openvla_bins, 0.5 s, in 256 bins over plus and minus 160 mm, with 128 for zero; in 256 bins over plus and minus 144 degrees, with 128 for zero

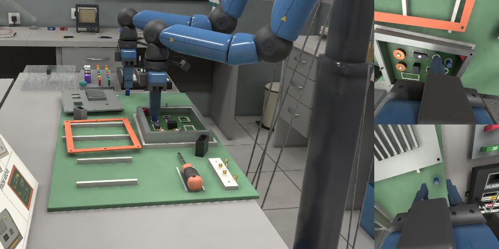R -211 -149 1642, -5 94 34, -21 -34 92, 48. L -94 -39 1340, -5 94 33, -21 -34 92, 0. Base. Camera 1342, 5 -94 -34

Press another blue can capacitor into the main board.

128 128 128 128 128 128 131 128 139 131 128 128 128 1 128 128 128
